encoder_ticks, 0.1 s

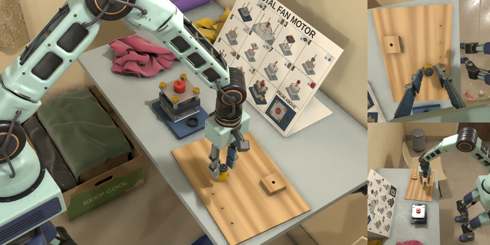R joints 6 44 -19 100 21 39 52, 506 -171 66, 0 0 -100, -100 -3 0, 42. Torso joints 410. Base. Camera -60 -761 1092, 41 55 -73, 80 -59 0
2113,2552,1834,3191,2290,2490,2637,42,410,0,0,2048

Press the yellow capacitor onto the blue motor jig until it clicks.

2117,2564,1840,3191,2295,2476,2633,42,410,0,0,2048
